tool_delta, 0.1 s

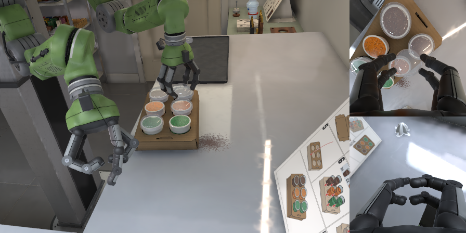R -148 365 358, 24 71 -66, -94 0 -34, 0, tips 0 0 147, 18 11 108, -18 11 108, -18 -11 108. L -25 440 793, 0 100 1, 79 0 61, 51, tips 19 33 146, 18 -33 147, -18 -33 146, -18 34 146. Base. Camera 545, -5 56 82, 100 9 0

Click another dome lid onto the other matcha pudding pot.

R500500500t500500500i500500500m500500500r500500500 L468473499500499529485t500497499i500504499m500504500r500495499 B500500500
